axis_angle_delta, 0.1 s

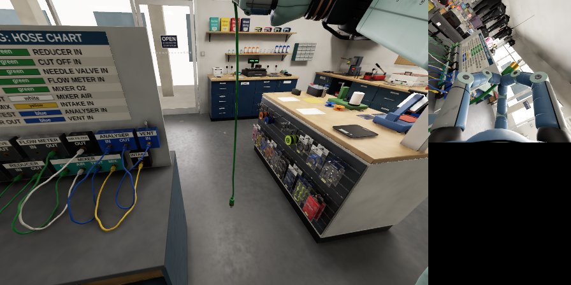R 447 35 660, 52 84 17, 68 -53 51, 1, tips 0 -5 134, 6 6 129, -7 11 134. Base. Head -17 32. Camera 69 183 562, 81 -25 -53, -30 -95 0

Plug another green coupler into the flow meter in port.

position: 0.0 0.0 0.0; gripper: 1.4; thumb: 0.0 2.0 -1.8; index: -1.6 -1.1 -1.5; middle: 2.3 -2.0 -2.6
base: -1.6 2.5 -2.2
